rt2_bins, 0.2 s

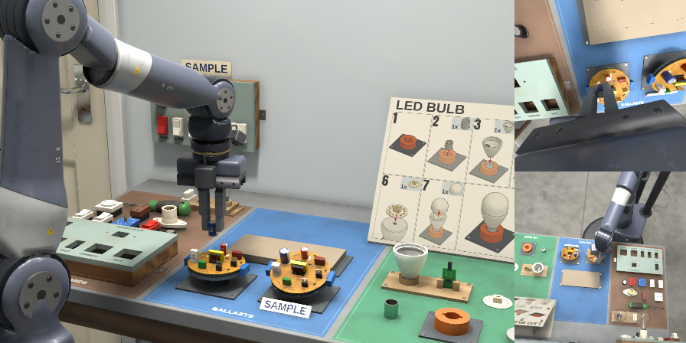R 432 -25 99, 0 -1 -100, 43 -90 0, 14. Camera -450 -854 561, 74 61 -29, 63 -77 -1

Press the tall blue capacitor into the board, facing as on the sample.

0 122 132 117 129 128 106 255
